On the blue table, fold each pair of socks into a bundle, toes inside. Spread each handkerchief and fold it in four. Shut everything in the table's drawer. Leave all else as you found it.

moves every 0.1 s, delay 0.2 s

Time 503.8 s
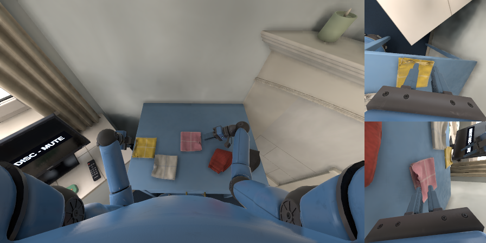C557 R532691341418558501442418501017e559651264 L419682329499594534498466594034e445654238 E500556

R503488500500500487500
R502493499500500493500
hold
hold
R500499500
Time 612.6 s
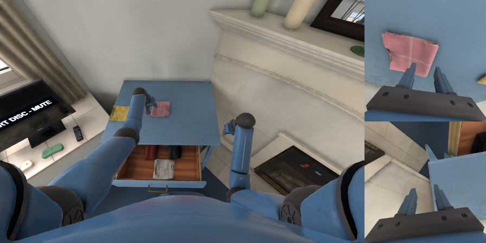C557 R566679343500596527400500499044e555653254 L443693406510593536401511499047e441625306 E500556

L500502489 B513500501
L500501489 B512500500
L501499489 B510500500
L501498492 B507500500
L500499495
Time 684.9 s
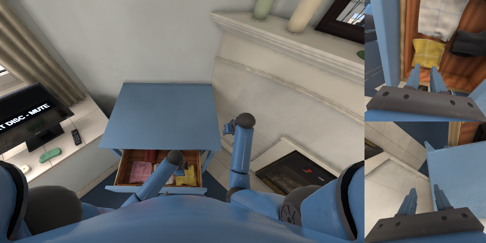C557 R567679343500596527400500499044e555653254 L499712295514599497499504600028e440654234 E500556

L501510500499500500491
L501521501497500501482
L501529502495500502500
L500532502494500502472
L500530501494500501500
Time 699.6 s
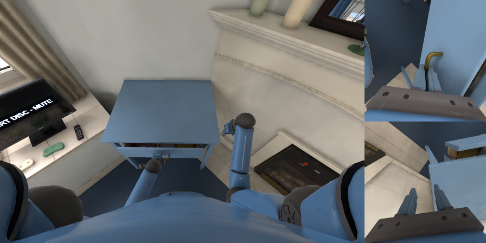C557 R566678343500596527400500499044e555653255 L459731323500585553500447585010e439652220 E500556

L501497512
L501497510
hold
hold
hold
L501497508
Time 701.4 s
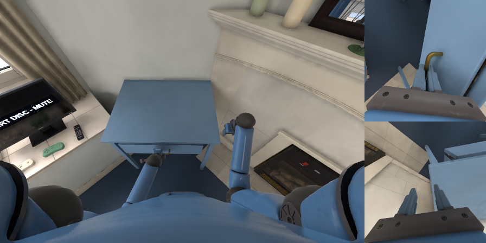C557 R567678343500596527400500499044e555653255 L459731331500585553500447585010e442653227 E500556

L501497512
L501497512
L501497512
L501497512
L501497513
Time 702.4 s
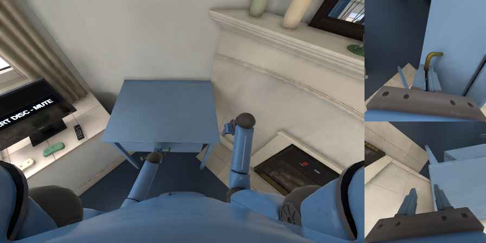C557 R566678343500596528400500499044e555653255 L459731335500585552500448585010e442654232 E500556

hold
hold
hold
hold
L500500501500500500500
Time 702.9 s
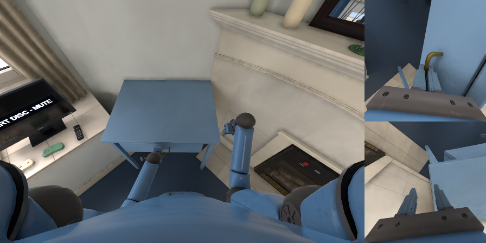C557 R566679343500596527400500499044e555653254 L459731333500586551500449586010e442654230 E500556

hold
hold
hold
L500500500
hold
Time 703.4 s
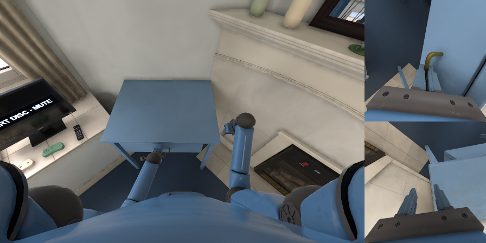C557 R566679343500596527400500499044e555653254 L459731333500586551500449586010e442654229 E500556

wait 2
L500500500500500500508
hold
L500500500500500500510
L500500500500500500506
hold
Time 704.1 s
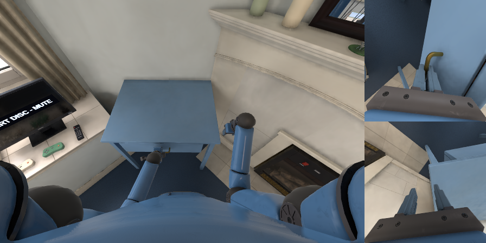C557 R566679343500596527400500499044e555653254 L459731333500586551500448586010e442654230 E500556

hold
hold
hold
L500499500500500500507
hold
hold
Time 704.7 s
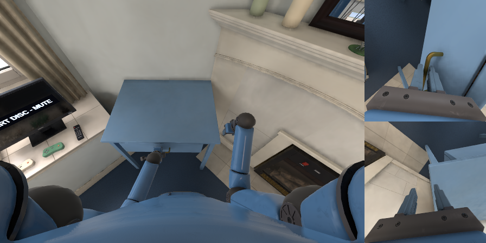C557 R566679343500596527400500499044e555653254 L459731333500586551500449586016e442654230 E500556

L500500499
hold
hold
L500500500500500500503
hold
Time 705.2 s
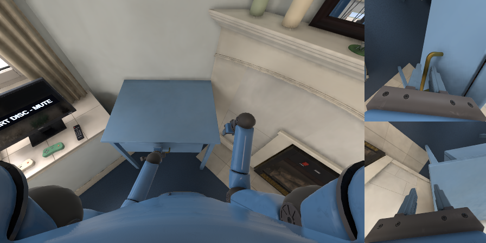C557 R566679343500596527400500499044e555653254 L459731333500586551500449586023e442654229 E500556

L500499501
L500494498
L500489494
L500487491
L500485491
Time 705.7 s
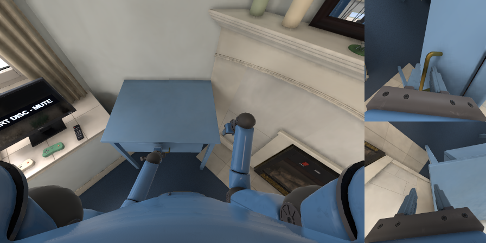C557 R566679343500596527400500499044e555653254 L459730333500586552500448586026e442654229 E500556

L500485491
L500487492
L500492495
hold
hold
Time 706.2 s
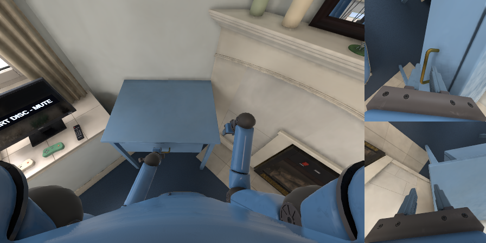C557 R566679343500596527400500499044e555653254 L459722328500586552500448586026e440653223 E500556

hold
hold
L500500501
hold
L500500501
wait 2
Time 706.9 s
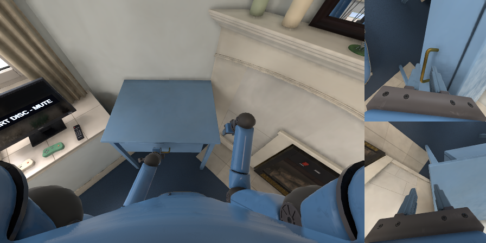C557 R566679343500596527400500499044e555653254 L459722328500586551500449586026e440652222 E500556

R499500497500500500506 L498494493500500500513
R499501494500500500511 L496487487500500500524
R498501492 L495483482
R498500492500500500517 L494481481501500500535
R498501491 L491481483500499499500
R498502489500500500513 L488481487499497499523
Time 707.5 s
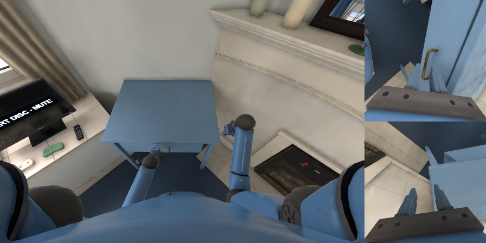C557 R566679341500596527400500499044e554653252 L458717323500586551500449586030e439651217 E500556

R497502487 L485481489497492497500
R496503484500500500506 L481481491495487494507
R495504480 L477481490494485492500
R495504477500500500507 L475480490494485493507
R495504476 L474480490494486494500
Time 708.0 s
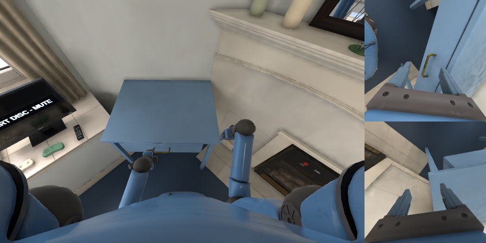C557 R565680334500596527400500499074e553654245 L450706316499588548487452587074e440649209 E500556

R495504476500500500507 L474481490495487494506
R495504477 L475482490495488495500
R495504478500500500506 L477483491496489495507
R496503482 L481486493497491496500
R497502486 L485489494497493497500
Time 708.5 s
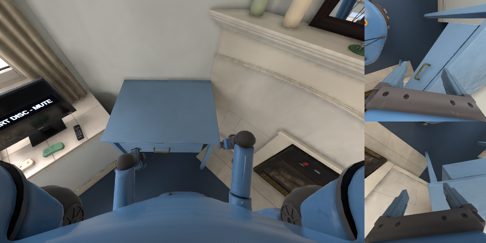C557 R562682321500596527400500499088e551654231 L437696310499592538459464584087e449649209 E500556

R498501492 L492494497
L498498500499499500500
hold
hold
hold
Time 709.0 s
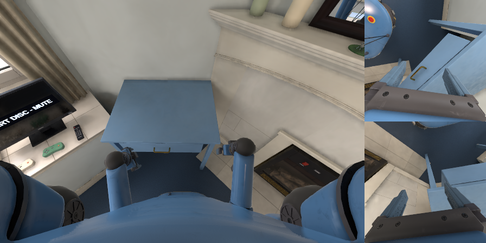C557 R560683315500596528400500499094e550653224 L430691308500594535449470581094e453650212 E500556

hold
hold
hold
hold
hold
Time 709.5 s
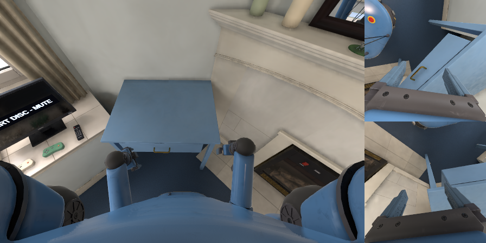C557 R560683315500596527400500499094e550653224 L430691308499594534449470581094e452650212 E500556

hold
hold
hold
hold
hold
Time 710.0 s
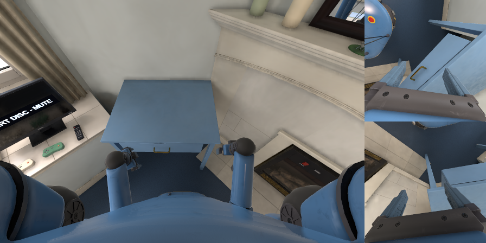C557 R560683315500596527400500499094e550653224 L430691308499594534449470581094e452650212 E500556

done
